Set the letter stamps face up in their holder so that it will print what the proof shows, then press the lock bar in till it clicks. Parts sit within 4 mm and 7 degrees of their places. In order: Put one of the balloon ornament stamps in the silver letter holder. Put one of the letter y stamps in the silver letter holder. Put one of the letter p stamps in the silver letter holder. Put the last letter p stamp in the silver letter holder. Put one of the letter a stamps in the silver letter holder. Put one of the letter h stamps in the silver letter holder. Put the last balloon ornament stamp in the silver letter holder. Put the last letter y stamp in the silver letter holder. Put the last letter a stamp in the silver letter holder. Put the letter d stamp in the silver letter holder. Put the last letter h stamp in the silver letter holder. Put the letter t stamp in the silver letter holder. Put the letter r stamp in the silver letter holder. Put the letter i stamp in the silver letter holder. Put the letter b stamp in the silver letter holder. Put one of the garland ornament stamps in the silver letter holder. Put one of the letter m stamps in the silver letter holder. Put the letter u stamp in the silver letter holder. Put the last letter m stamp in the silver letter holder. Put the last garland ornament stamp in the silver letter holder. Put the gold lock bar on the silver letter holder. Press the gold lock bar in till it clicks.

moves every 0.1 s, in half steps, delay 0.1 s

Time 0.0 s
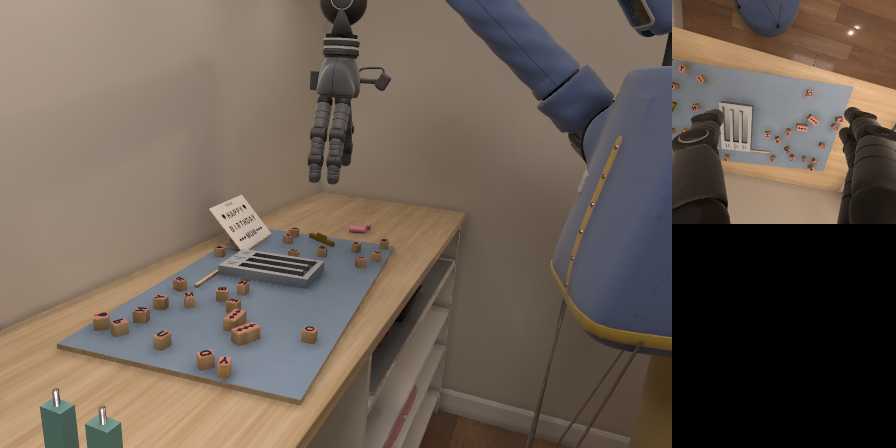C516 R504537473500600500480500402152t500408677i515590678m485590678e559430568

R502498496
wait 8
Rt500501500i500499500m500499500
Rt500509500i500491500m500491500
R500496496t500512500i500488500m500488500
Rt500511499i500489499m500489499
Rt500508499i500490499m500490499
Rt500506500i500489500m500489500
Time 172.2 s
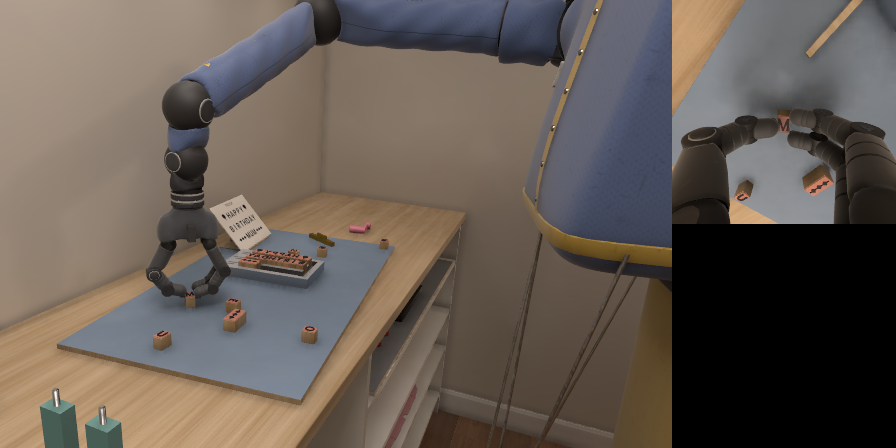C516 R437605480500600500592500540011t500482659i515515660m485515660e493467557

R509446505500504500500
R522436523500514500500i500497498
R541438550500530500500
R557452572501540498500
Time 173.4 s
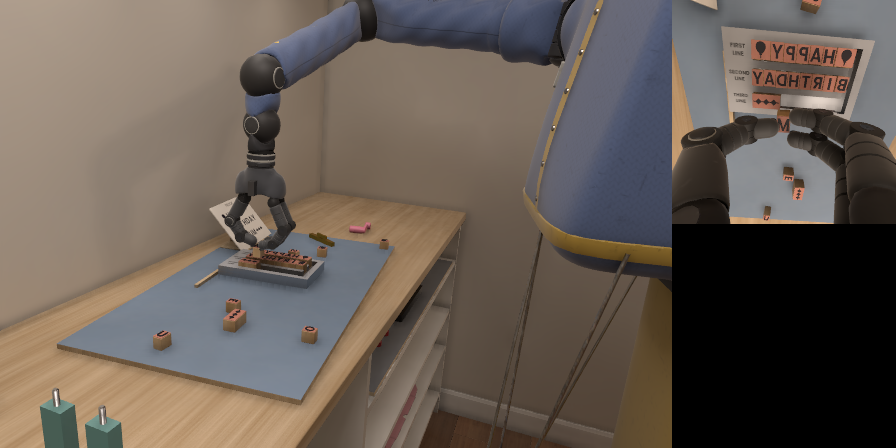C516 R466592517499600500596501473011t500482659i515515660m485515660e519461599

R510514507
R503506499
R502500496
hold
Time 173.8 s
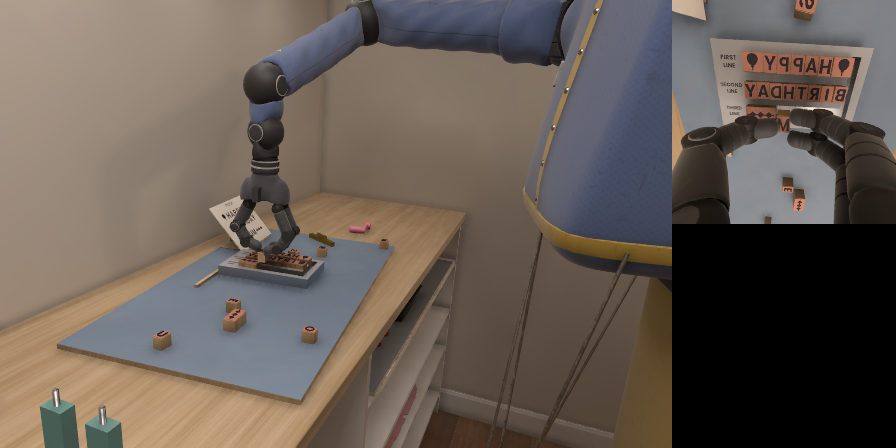C516 R467596519500600500596500472011t500482659i515515660m485515660e521463601

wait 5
R501500498
R501502498
R501506498
R502510496500498500500
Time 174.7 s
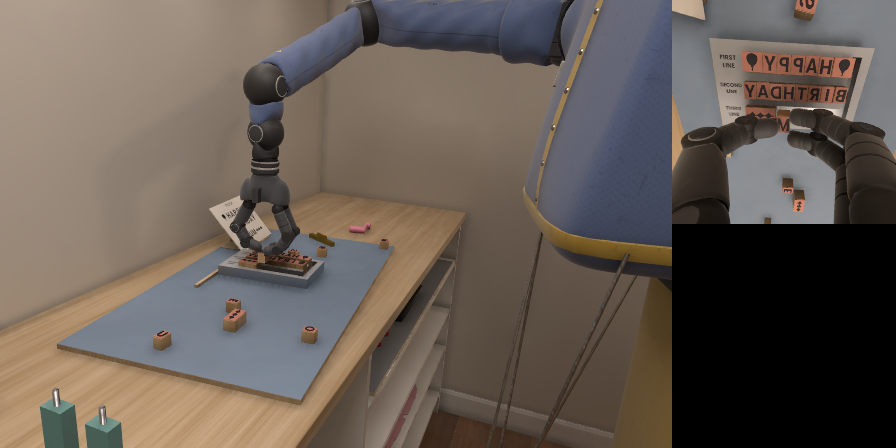C516 R467596520500600500596500472011t500482659i515515660m485515660e521463601

R502512496
R499512497
R499512497
R501512498
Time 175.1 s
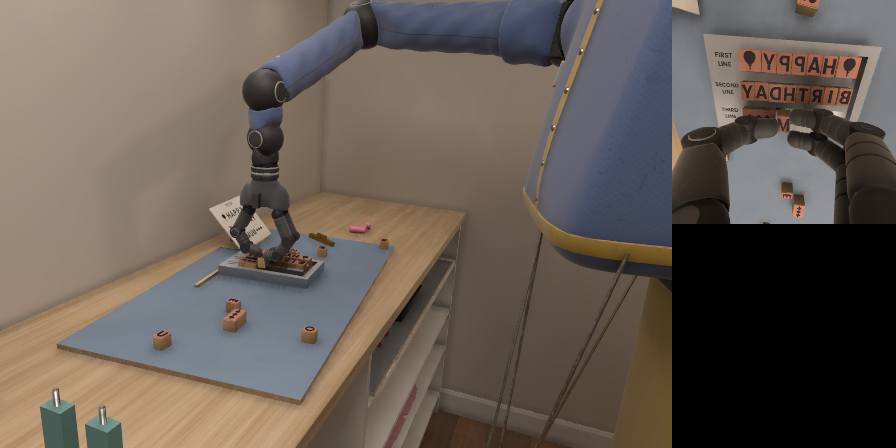C516 R467599519500600500596500473011t500482659i515515660m485515660e520465600

R500508500
R498506499
R498502499
hold
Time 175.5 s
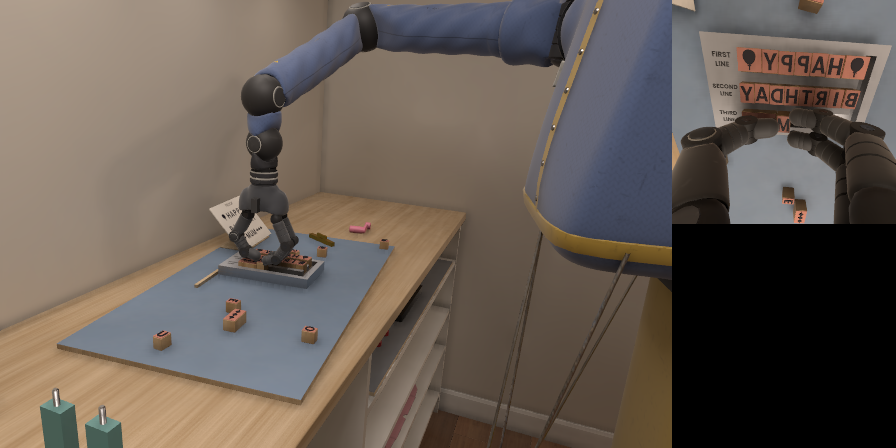C516 R467602520500600500596500473011t500482659i515515660m485515660e520467600

hold
R501498498t500503499i500498499
Rt500501500i500499500m500499500
Rt500499500i500501500m500501500
Rt500497500i500502500m500502500
Rt500496500i500504500m500504500
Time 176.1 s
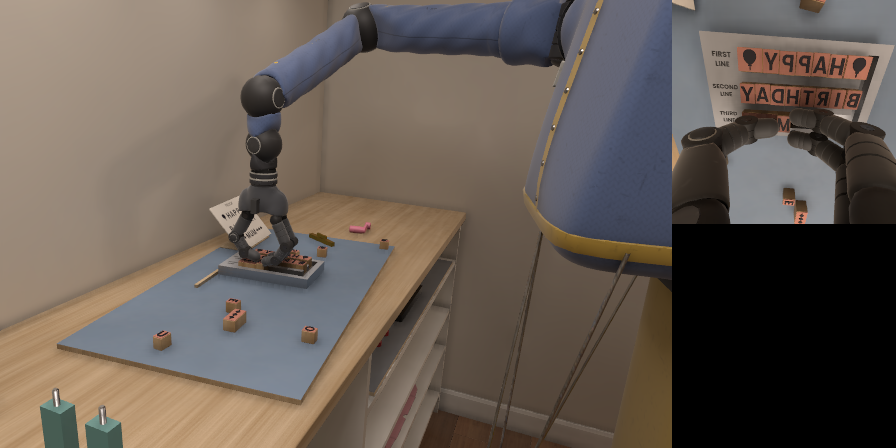C516 R467602520500600500596500473011t500482659i515516660m485516661e520467600

Rt500498500
hold
hold
R501496498
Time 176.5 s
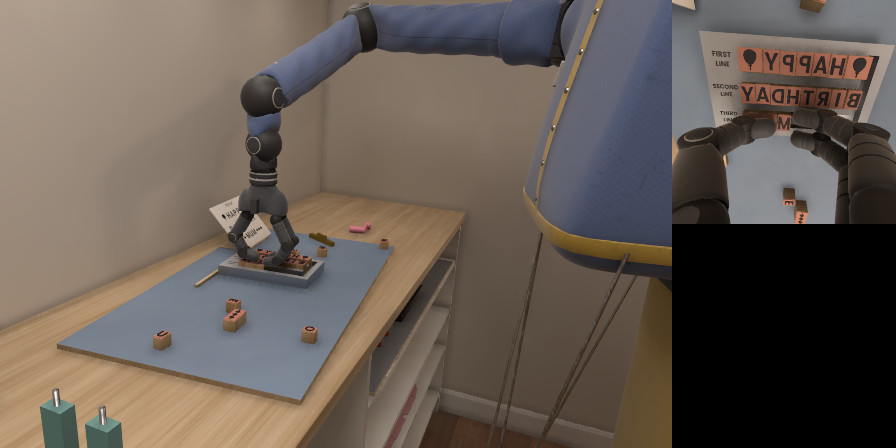C516 R467602520500600500596500473018t500479659i515519661m485519661e520467600

R501486498
R501474494
R495460479
R488450459500502500500e484472480
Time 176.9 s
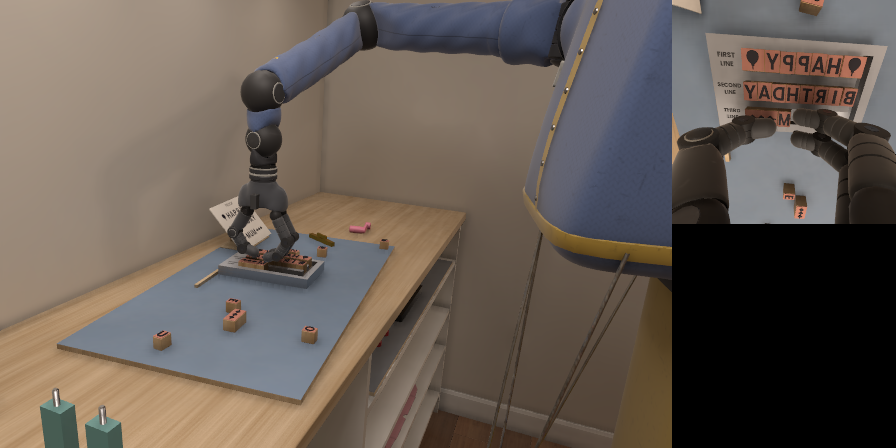C516 R466599519500600500596500472018t500479659i515519661m485519661e520466600

R476450430500504500500e461474450
R466460402500506500500e444486427
R461474388500508500500e437494414
R456480383500508500500e437502407
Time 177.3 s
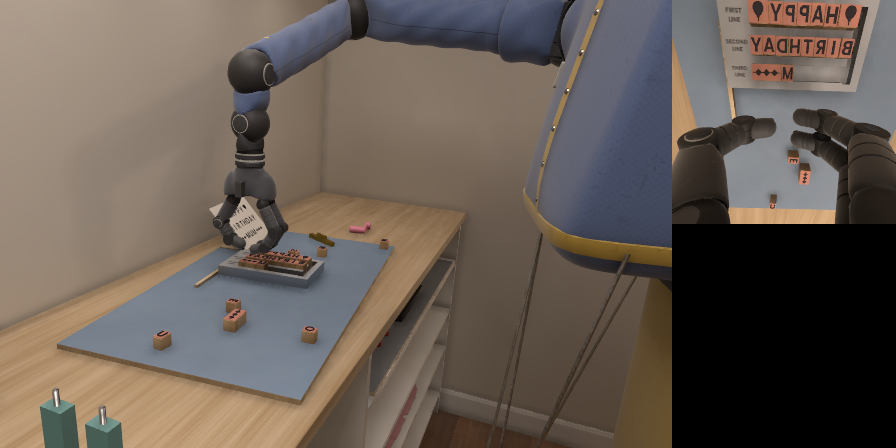C516 R460589502500600500595500469018t500479659i515519661m485519661e512461590

R460486385500508500500e440510404
R461490383500508500500e444512402
R460498385500508500500e450514400
R459502382499508502500
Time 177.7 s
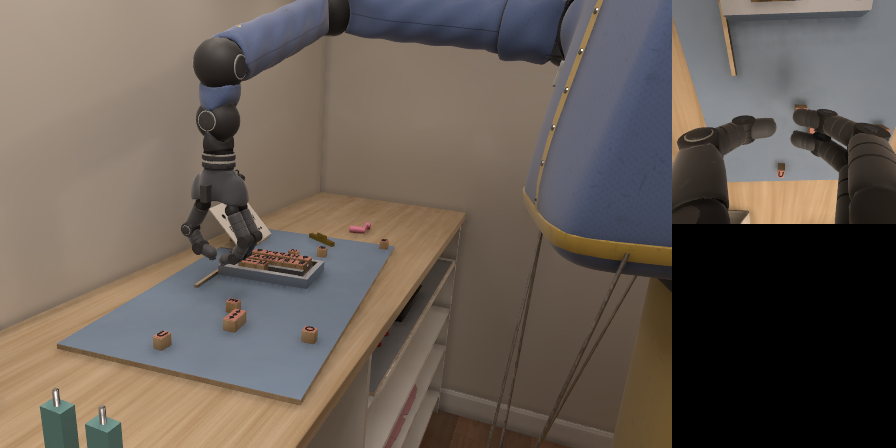C516 R451587477501600500593499463018t500479659i515519661m485519661e499461569

R459506382501506503500
R460512385501506503500
R465520397499506502500
R470524413499506502500
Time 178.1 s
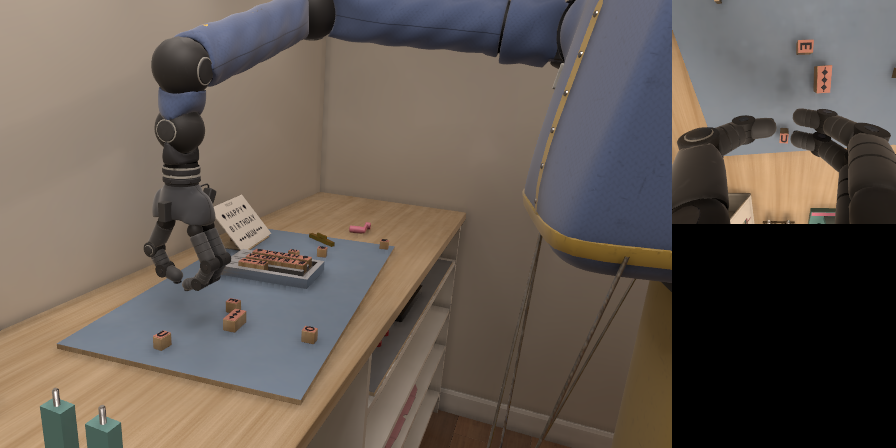C516 R441590452500600501591500458018t500479659i515519661m485519661e489465544

R478528436e484526432
R488528459e491522454
R494520481e495518479
R498510495
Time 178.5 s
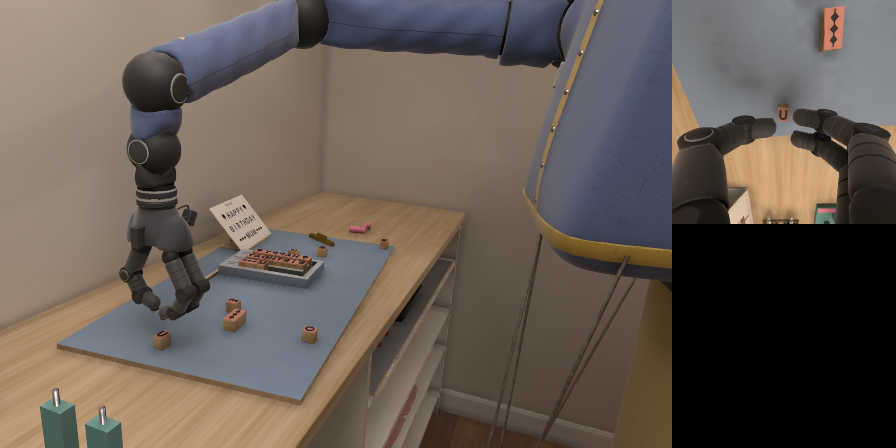C516 R437596440500600500590500456018t500479659i515519661m485519661e485471529

R503504499
R501498498
R501498498
hold
hold
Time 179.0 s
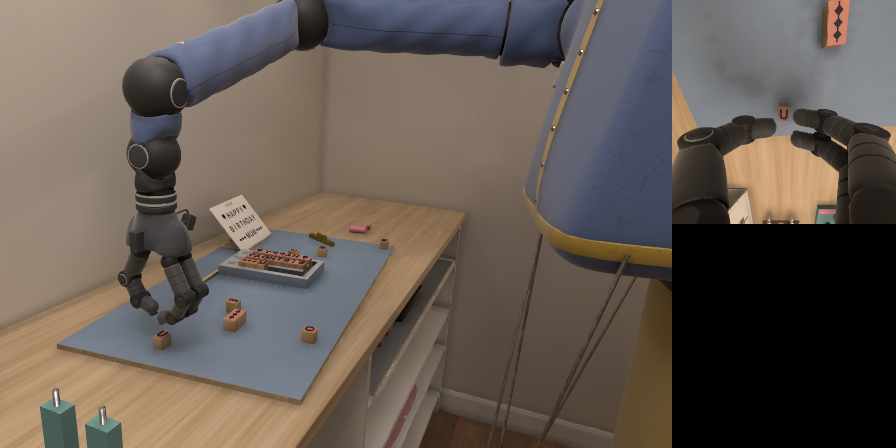C516 R436597440500600500590500456018t500479659i515519661m485519661e485472528

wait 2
R502506496
R502516496
R504524497
R503526499
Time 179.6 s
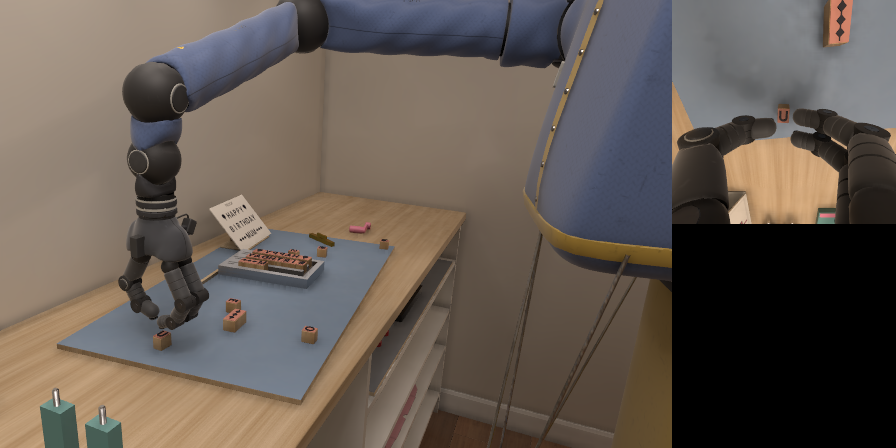C516 R436600440500600500590500456018t500479659i515519661m485519661e485473528

R501524498
R502520496
R502512496500498500500
R504506497
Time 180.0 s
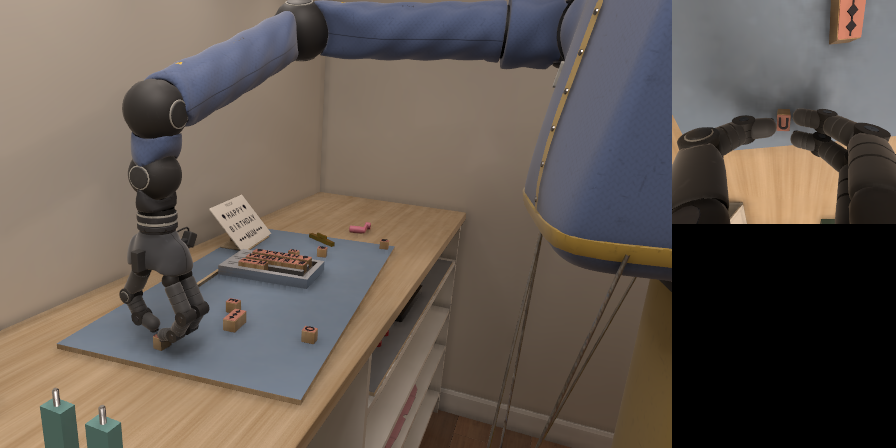C516 R437605440500600500590500457018t500479659i515519661m485519661e485477527

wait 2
R501498498
hold
Rt500506500i500495500m500495500
Rm500494500
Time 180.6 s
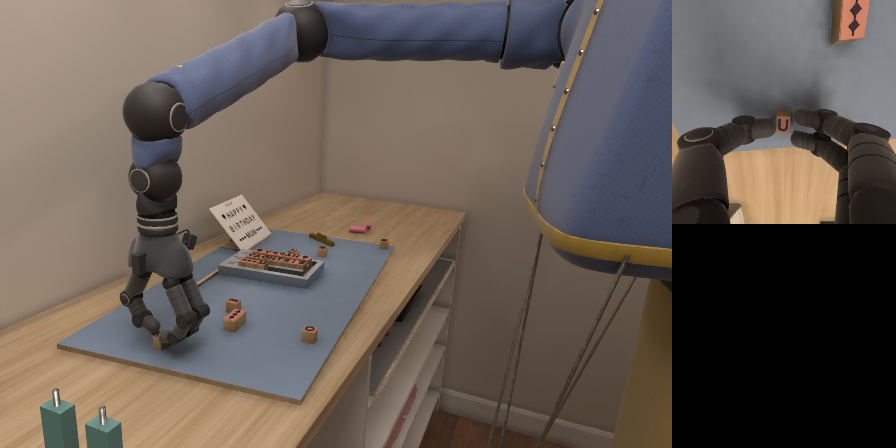C516 R437606440500600500590500457018t500479659i515519661m485519661e485477527

Rt500506500i500494500
Rt500500499i500499499m500499499
Rt500501498i500498498m500498498
Rt500503497i500497497m500497497
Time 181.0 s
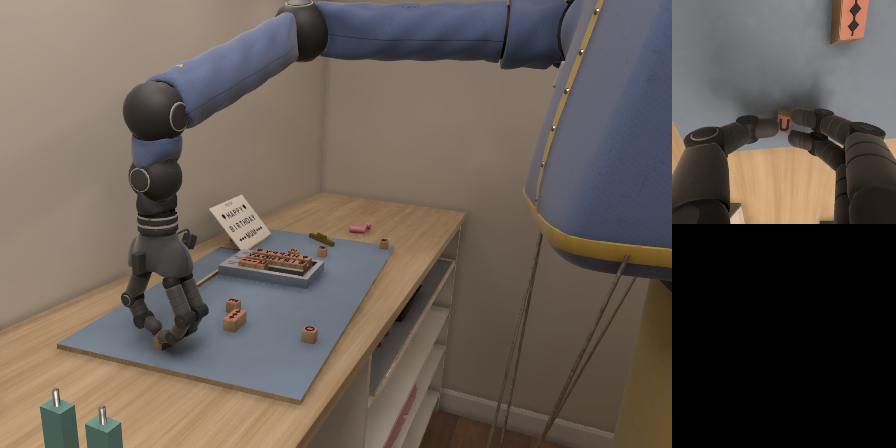C516 R437606440500600500590500457011t500483660i515516661m485516661e485477527

R502496496
R502488496i500497499m500497499
R503474499
R506454510
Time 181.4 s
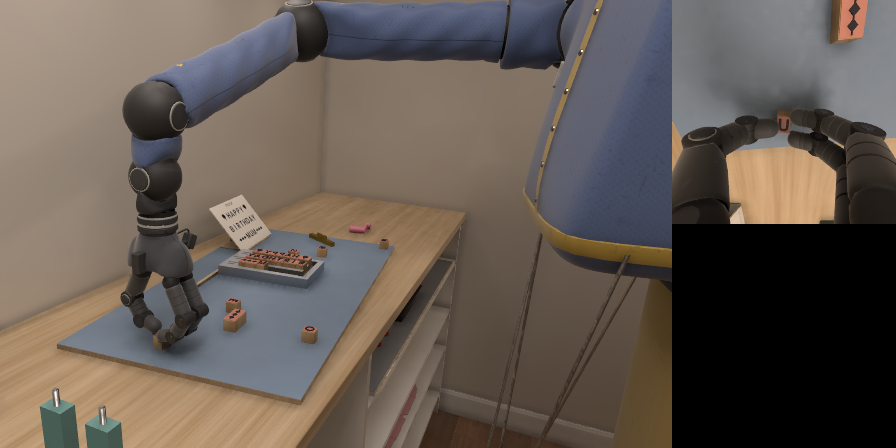C516 R437605440500600500590500457011t500483659i515516660m485516660e485477527

R514440525
R526442557500498500500e514458567
R540454585500494500500e522462589
R548464605501494498500e531472607
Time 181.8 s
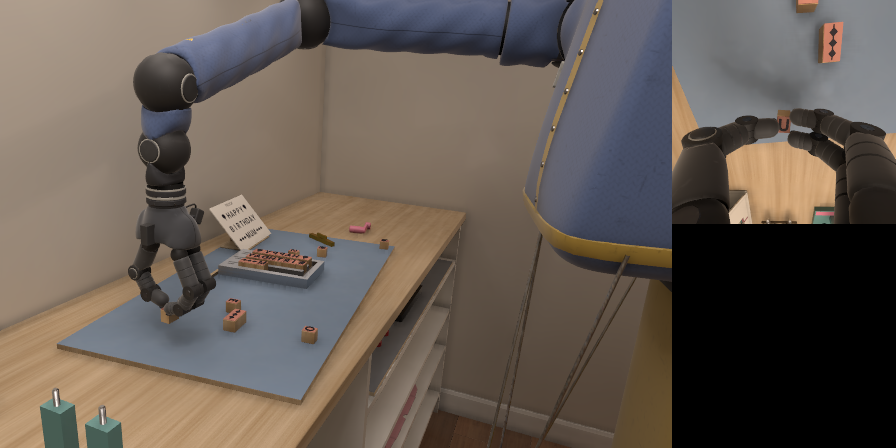C516 R440595446499600500591501458011t500483659i515516660m485516660e487469536

R553474613501494498500e538476611
R553484613501492498500e543480610
R553490613501492498500e548484608
R551494612501492498500
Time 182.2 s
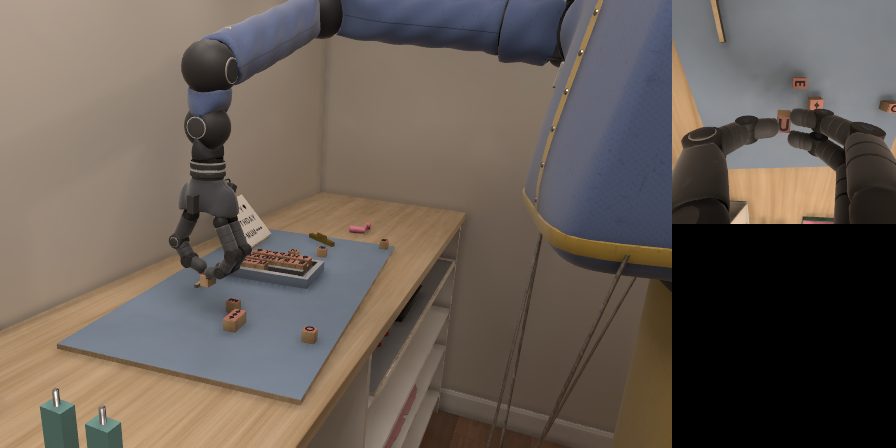C516 R451589471499600500593501463011t500483659i515516660m485516660e495463561

R553498613501492498500
R553504613501494498500
R551510612501494498500e563500593
R546512600501494498500e559500580
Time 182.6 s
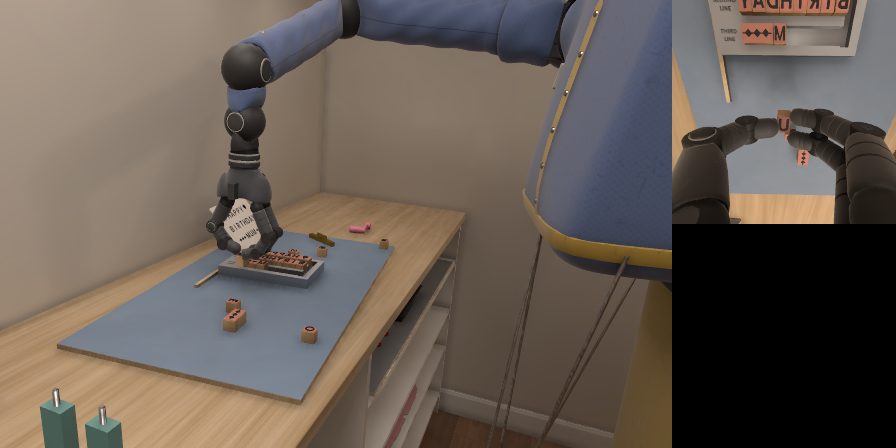C516 R462589496499600500595501468011t500483659i515516660m485516660e508461585

R542516586501494498500e554506568
R531522565
R520520543
R512516520
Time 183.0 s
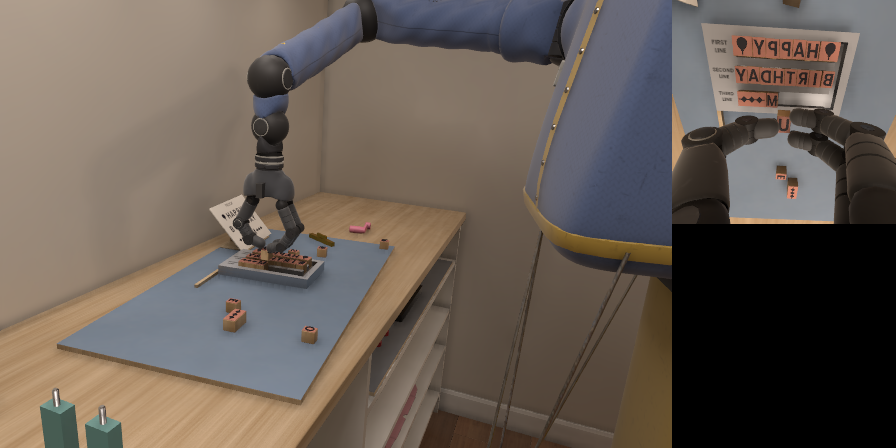C516 R470593515500600499596500472011t500483659i515516660m485516660e520462600

R504508505
R501502498
hold
hold
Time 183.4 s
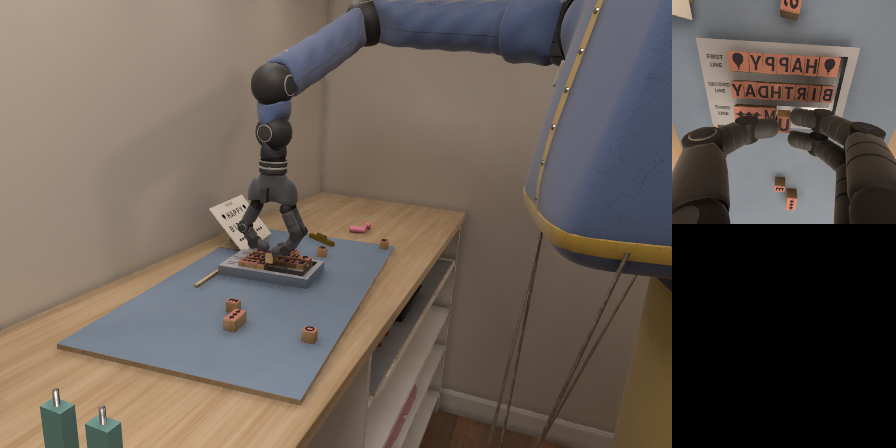C516 R472596518500600500596500472011t500483659i515516660m485516660e522463602

hold
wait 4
R502500496
R502504496
R501508498502498501500
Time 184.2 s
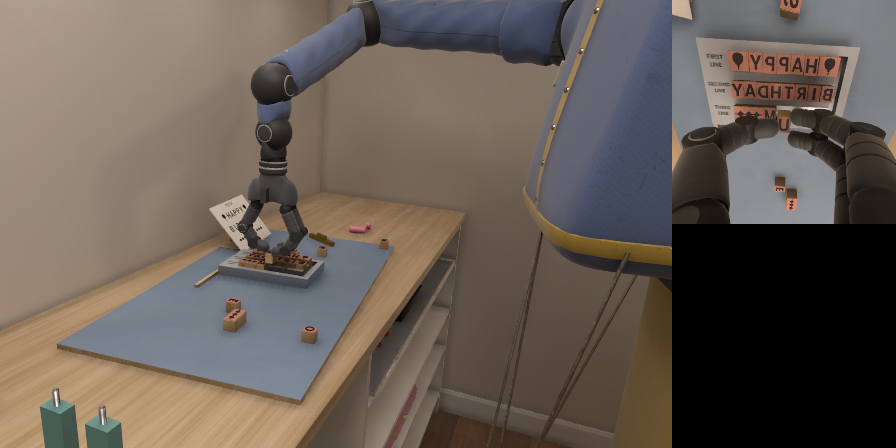C516 R472596518500600500596500472011t500483659i515516660m485516660e522463602

R501510498
R502512496
R502512496
R501512498
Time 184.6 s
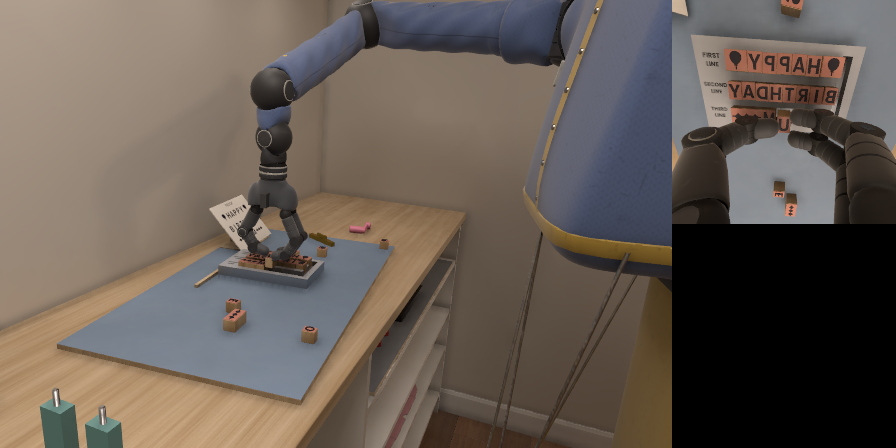C516 R472599518500600501596500472011t500483659i515516660m485516660e521465601

R501510498
R498508499
R498506499
R498502499
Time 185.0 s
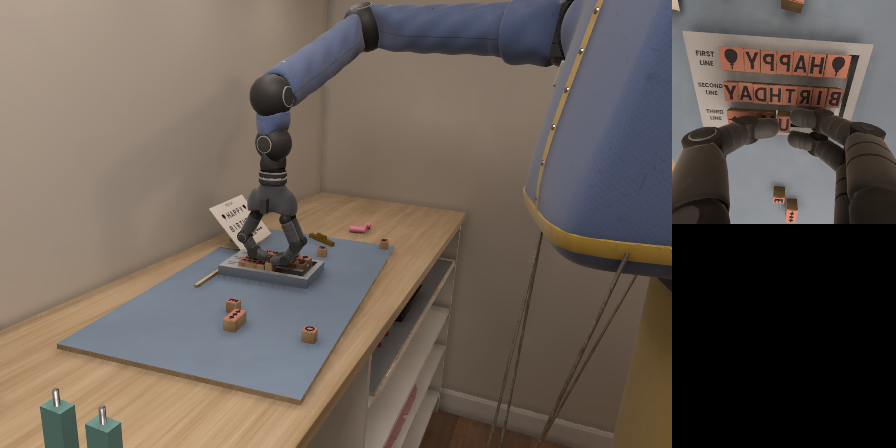C516 R471601518500600500596500472011t500483659i515516660m485516660e521467601

hold
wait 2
Rt500502499i500499499m500499499
Rt500499500i500499500m500499500
R501498498t500498500i500502500m500502500
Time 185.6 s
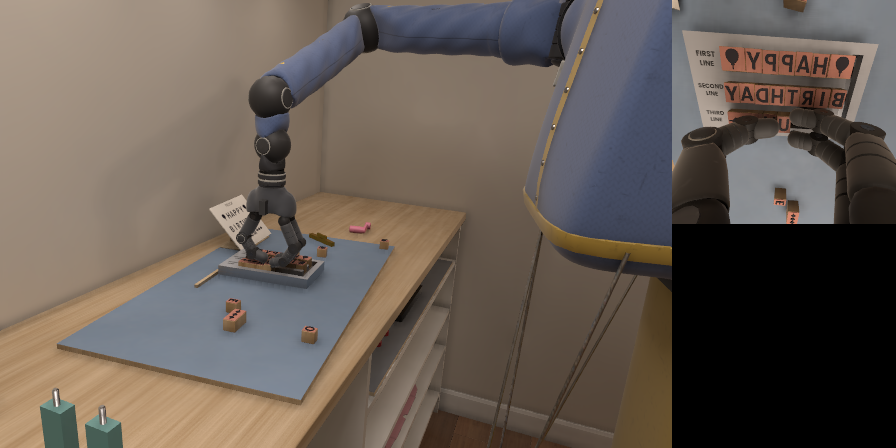C516 R471602518500600500596500472011t500483659i515516660m485516660e521467601

Rt500497500i500503500m500503500
Ri500504500m500504500
hold
hold
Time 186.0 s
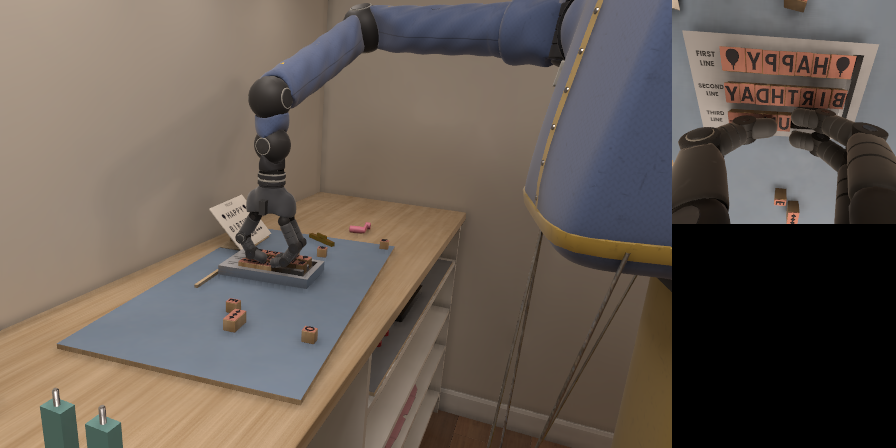C516 R471602518500600500596500472016t500480659i515518660m485518660e521468601

hold
R501490498
R501480498
R511466506500502500500e515480515
R526452519500508500500e531472531
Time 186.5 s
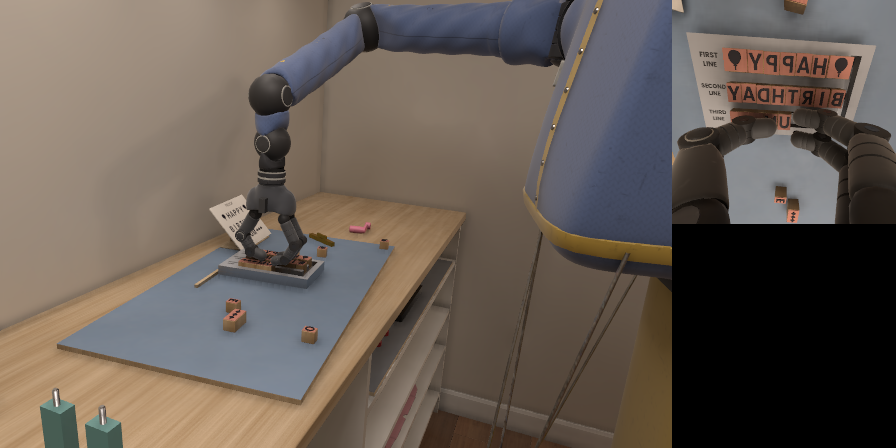C516 R471600519500600501596501472018t500480659i515520660m485519660e521466601

R549448540500522500500e553472549
R572456564498542499500e580484571
R589466580498558499500e602496585
R597476586499566497500e611504585
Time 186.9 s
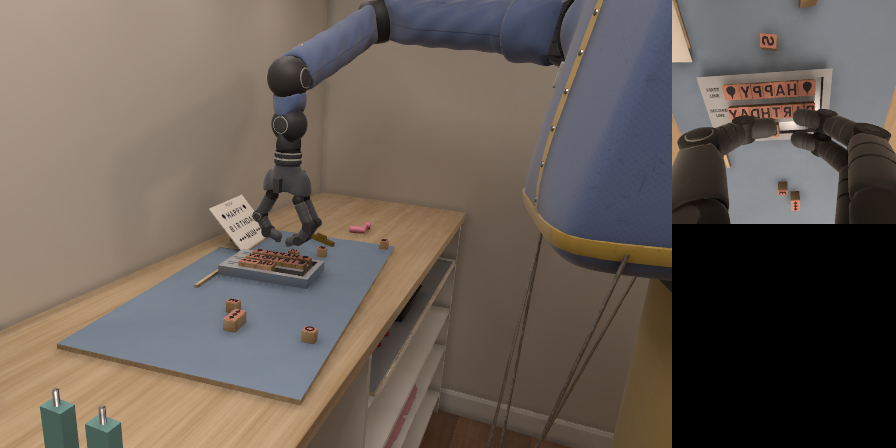C516 R481591528499600500590501456018t500480659i515520660m485520660e533460612

R600484588501568498500e616508579
R599490590501570498500e626510575
R599496586499570497500
R600500588499570497500
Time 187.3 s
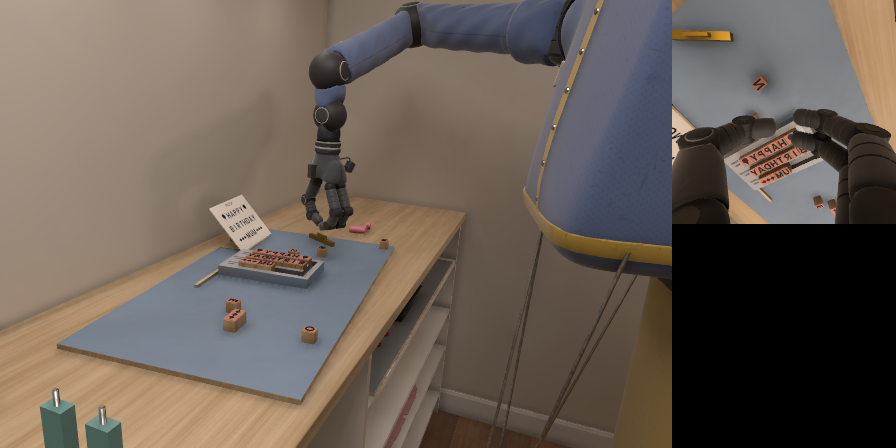C516 R502587547499600500556501417018t500480659i515520660m485520660e559461630

R598506587501566498500
R597510586501566498500e648524546
R589516580501560498500
R582522572501550498500
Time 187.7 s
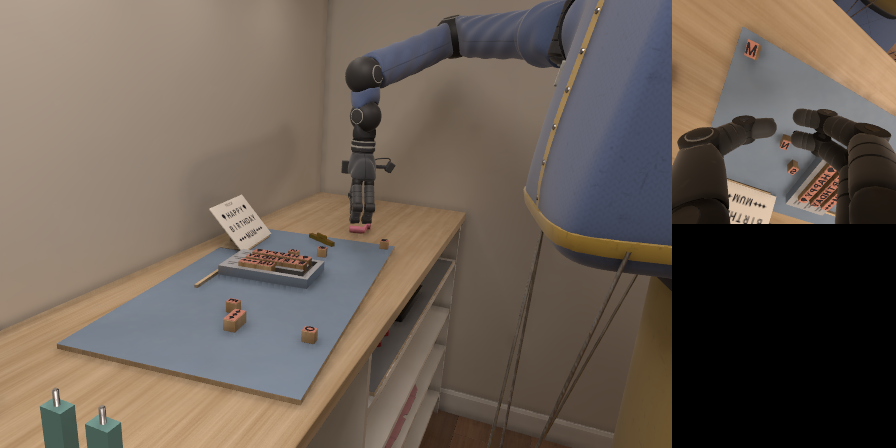C516 R524588567499600499507500400018t500480659i515520660m485520660e592467643

R570526560501536498500
R546526541501518498500
R526526523503506499500
R513518509
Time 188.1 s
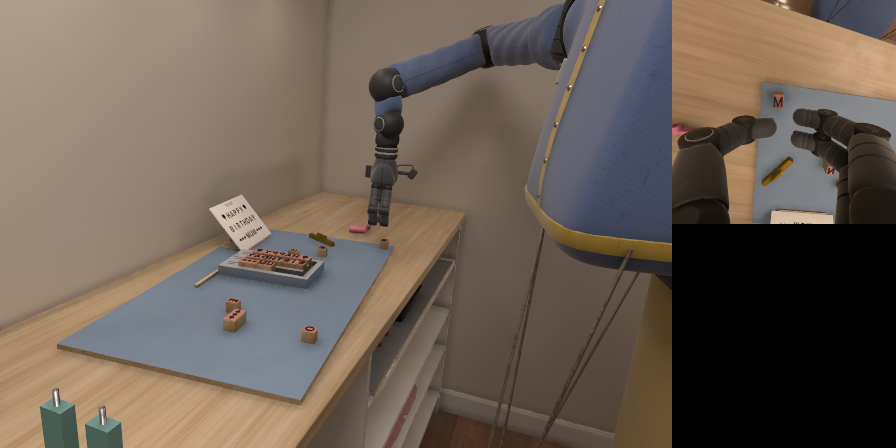C516 R538594580500600499480499402018t500480659i515520660m485520660e615472646

R504506500
R502500496500500500500
hold
hold
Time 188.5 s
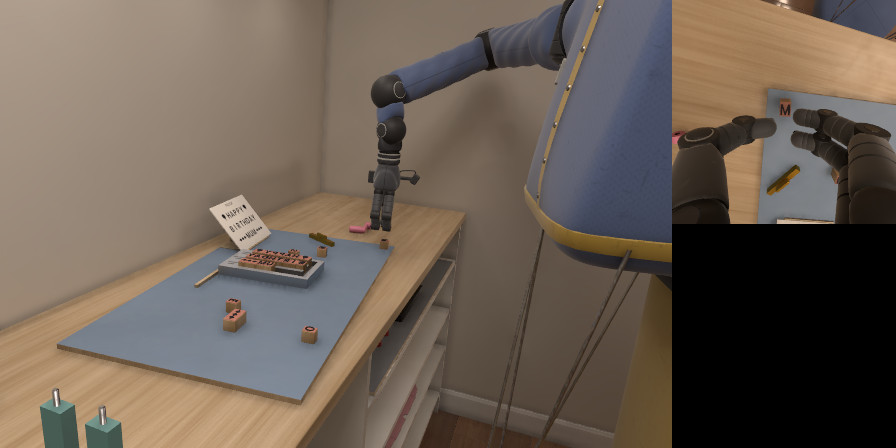C516 R540597582500600500479500402018t500480659i515520660m485520660e617473646

R501496498
hold
hold
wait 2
R505506496
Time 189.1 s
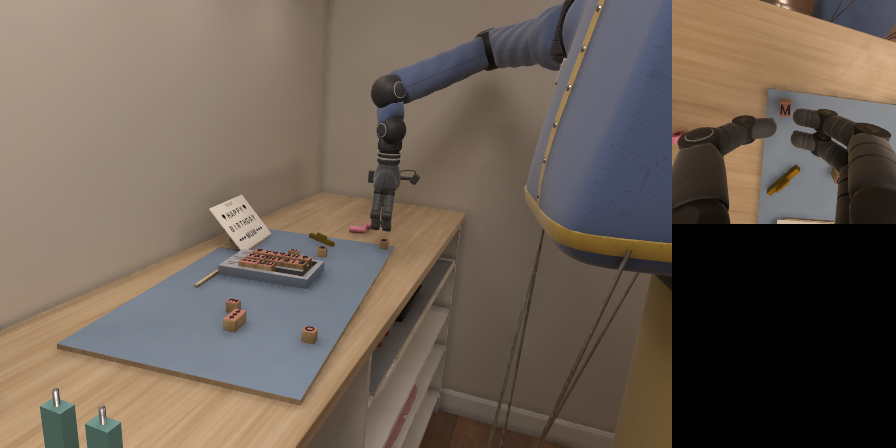C516 R540597582500600500479500402018t500480659i515520660m485520660e617473646

R507514492
R508522493500498500500
R508526493
R506524494
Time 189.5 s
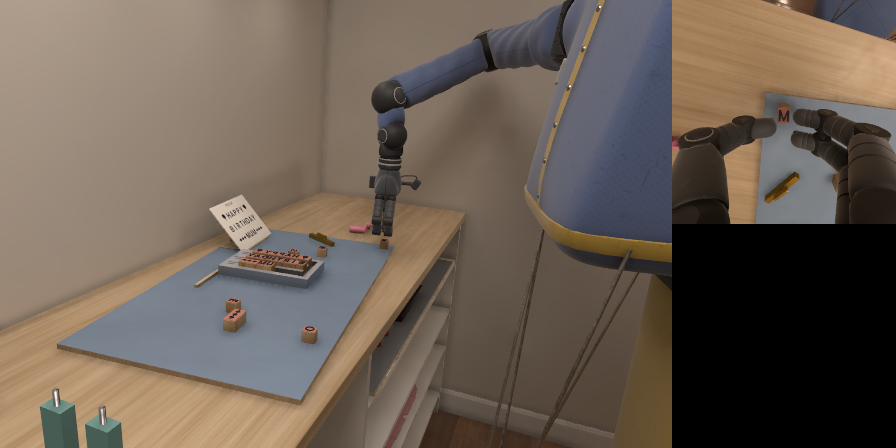C516 R541601581500600500480500402018t500480659i515520660m485520660e616474646

R502518496
R501510498
R502506496
hold
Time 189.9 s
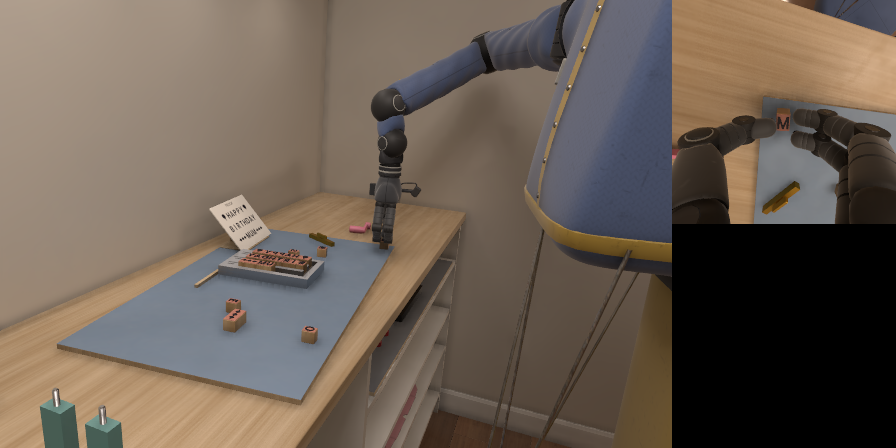C516 R541605581500600500480500402018t500480659i515520660m485520660e614475646

hold
hold
Rt500506500i500495500m500495500
hold
Rt500506500i500495500m500495500
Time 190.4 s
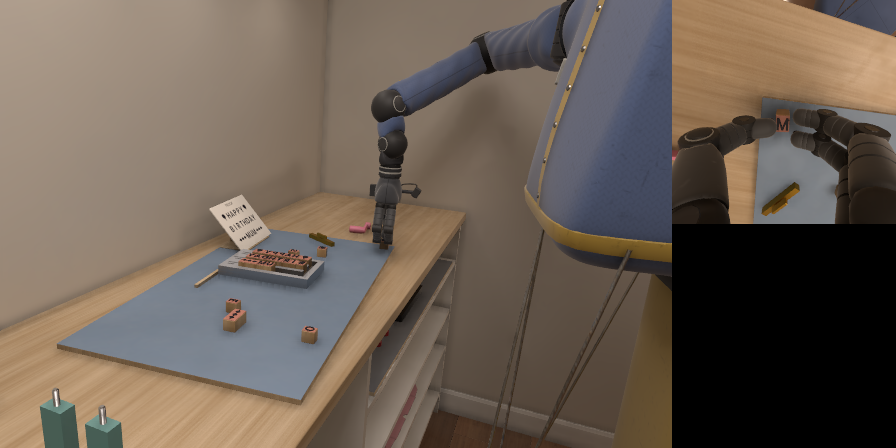C516 R541606581500600500480500402016t500481659i515519660m485519660e614476646

Rt500499499i500499499m500499499
Rt500501498i500498498m500498498
Rt500503497i500497498m500497498
R501492498
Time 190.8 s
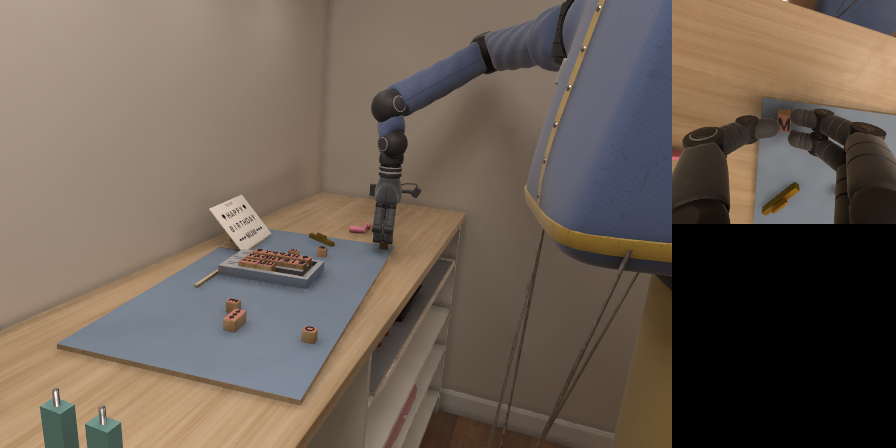C516 R541606581500600500480500402011t500483659i515516660m485516660e614476646

R501480498
R498462492500498500500
R487444482502494501500
R465438460502482501500e453478495
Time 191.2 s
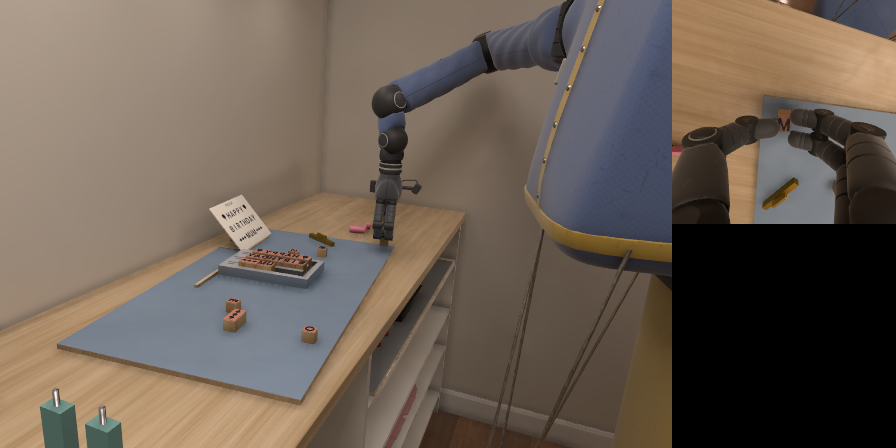C516 R541602580500600500480500402011t500483658i515516660m485516660e615475646

R438448434501462498500e401472490
R418460417501446498500e366468480
R411472409501438498500e357474470
R409480408500434500500e360476461
